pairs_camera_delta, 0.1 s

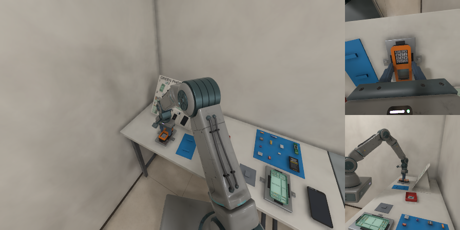R -44 110 852, 0 71 70, -86 -36 36, 49. Base. Camera 718, 0 -72 -69

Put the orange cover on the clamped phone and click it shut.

position x=+0 y=+1 z=+1 grip=-8 | base forward=+0 left=+0 turn_left=+0.0
